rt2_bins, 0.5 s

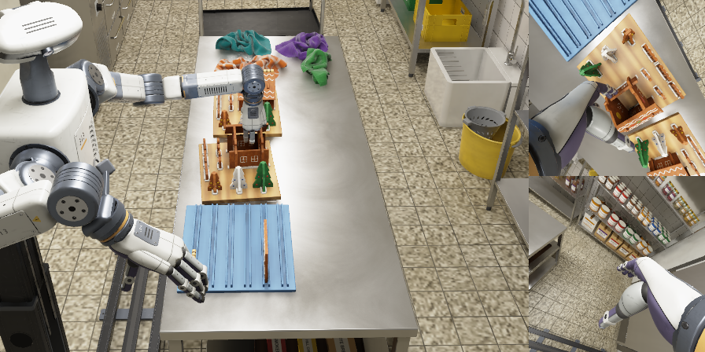R 365 -507 1430, 0 0 -100, 100 0 0, 96, tips 15 -12 123, 21 106 124, 4 106 125, -13 107 122, -28 104 102. L 486 624 1040, -5 77 -64, -6 64 77, 96, tips 15 12 123, 24 -105 124, 6 -106 125, -10 -40 66, -21 -39 60. Base. Camera 511 -1254 2189, 1 81 -59, 100 -1 1

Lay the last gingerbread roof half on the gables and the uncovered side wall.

0 128 128 128 128 128 128 0 128 128 128 128 128 128 128 128 128 128 128 128 128 128 128 130 103 147 116 128 144 64 128 115 129 128 142 129 128 139 128 128 128 128 128 128 128 128 128 128
